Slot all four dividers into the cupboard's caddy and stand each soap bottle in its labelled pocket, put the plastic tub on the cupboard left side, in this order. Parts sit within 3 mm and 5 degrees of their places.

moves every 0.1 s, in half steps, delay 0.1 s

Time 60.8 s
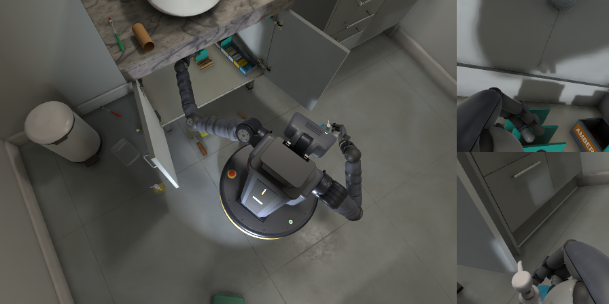C572 R636821392436557551562500579010t515529624i515563625m506545563r490543556l478542551e664841283 L458821516565557550559503420016t515468625i523437626m507438625r490460566l478461560e461815397

L506516520
L508522521
L509524517
Rt501512497 L509524511
L510524505
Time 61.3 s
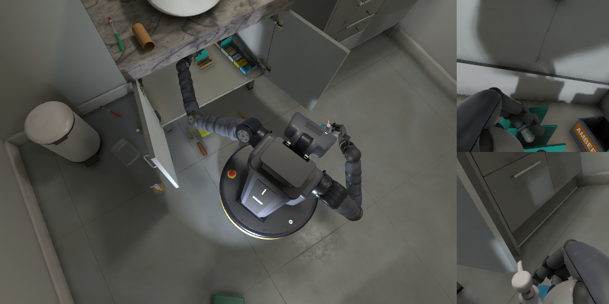C572 R636821392436557551562500579010t515529624i515563625m506545563r490543556l478542551e664841283 L460825521565557550559503420016t515468625i523437626m507438625r490460566l478461560e462815400

L510524497
L509520493
L506510496
hold
hold
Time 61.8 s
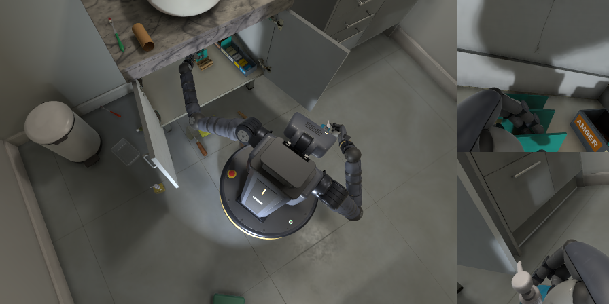C572 R636821392436557551562500579010t514529624i515563625m506545563r490543556l478542551e664841283 L462831521565557550560503420016t515468625i523437626m507438625r490460566l478461560e463818399

Lt500494500i500505500m500505500
Li500506500
Lt500494500i500506500m500506500
Lt500494500i500506500m500506500
Lt500494500i500506500m500506500
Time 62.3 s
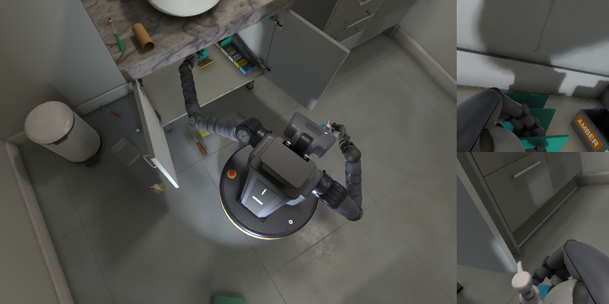C572 R636821392436557551562500579010t514529624i515563625m506545563r490543556l478542551e664841283 L462831520565557550560503420004t515462625i524444626m507444626r490460566l478461560e463818399

Lt500495498i500502499m499502499
Lt501488495i499504497m499504497r500500498l501499498
Lt502481492i498507496m499507495r500500497
Lt502480492i498509496m499509495r500500497l501500497
L500496500t502482493r500500497l501500498
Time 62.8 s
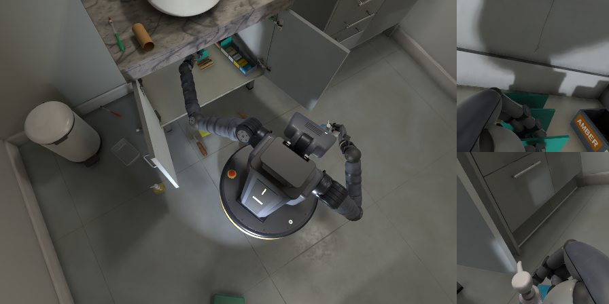C572 R636821392436557551562500579010t514529624i515563625m506545563r490543556l478542551e664841283 L462831521565557550559503420000t515460624i524445625m506445625r490460564l479460558e463818399

L500482500r500500497l500500498
L502464500r500500497l500500498
L504448500r500500497l500500498
L512442503e486472503
L537446509500498500500r500499497l500499498
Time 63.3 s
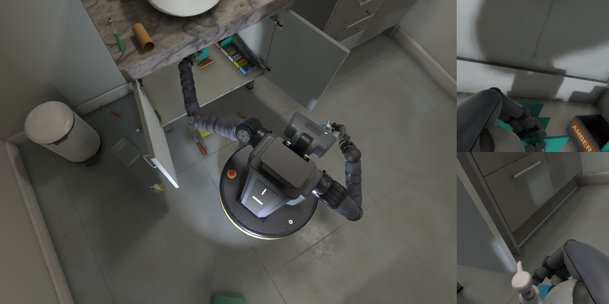C572 R636821392436557551562500579010t514529624i515563625m506545563r490543556l478542551e664841283 L463822521565557550560503420000t515459624i524446625m506446625r490460560l479460554e461814400

L563458513
L582476517500496500500
L592486520502494500500r500499499l500499498
L586494517502496500500
L575498514500496500500
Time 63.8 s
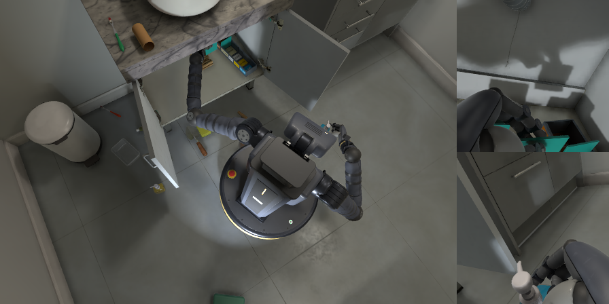C572 R636821392436557551562500578010t514529624i515563625m506545563r490543556l478542551e664841283 L483814525563557553562504422000t515459624i524446625m506446625r490459557l478459551e462811403

L580500517500496500500r499499499l500499500
L590500523502496500500
L592502522500496500500e515482539
L586506521500496500500e515478539
L559514515
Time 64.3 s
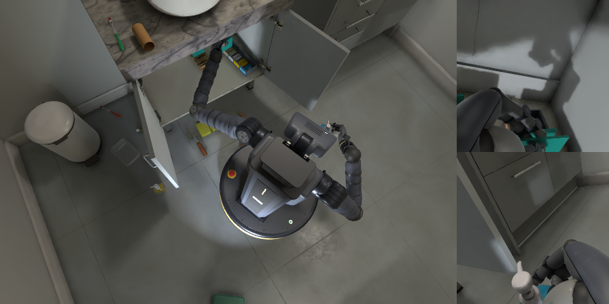C572 R636821392436558551562500578010t514529624i515563625m506545563r490543556l478542551e664841283 L503815530561557555565504424000t515459624i524446625m506446625r490458556l478458551e465809410

L533518509
Rt503512497 L514512503
hold
hold
hold
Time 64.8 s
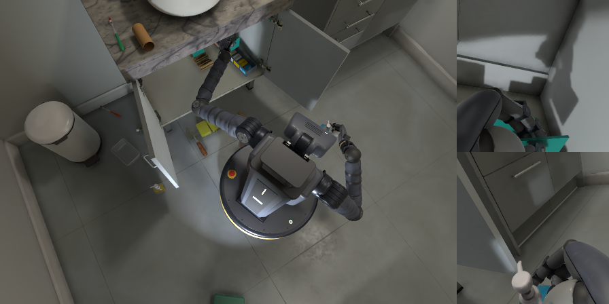C572 R636821392436557551562500579010t515528624i515563625m506545563r490543556l478542551e664841283 L512818532560557556566504425000t515459624i524446625m506446625r490458556l478458551e467808414

L500500500
hold
L500504500500498500500
L498508500
L498510498500500502500
